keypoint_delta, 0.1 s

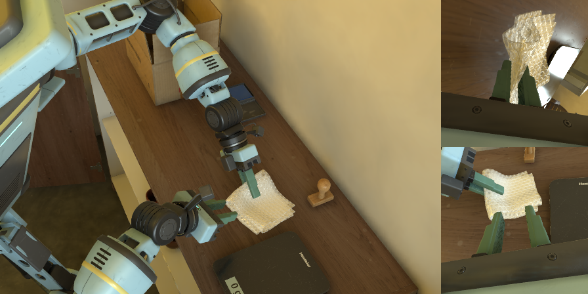R 32 927 667, 66 53 53, 62 0 -78, 30. L 103 1008 782, 37 74 -57, 40 -67 -62, 11. Camera 1840, 2 73 68, 100 -2 0

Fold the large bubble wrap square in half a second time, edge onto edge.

R500501500 L501501501495508505499500498
